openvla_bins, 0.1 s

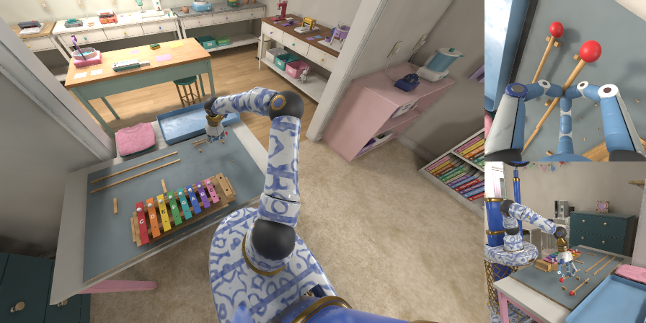R -149 -122 893, -13 40 91, 44 84 -31, 4, tips 0 -13 132, 7 5 133, -6 5 133. Base. Camera 720, 0 -60 -80

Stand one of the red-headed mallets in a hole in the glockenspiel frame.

132 128 110 132 142 121 0 128 128 128 128 128 128 128 128 128 128 128 128
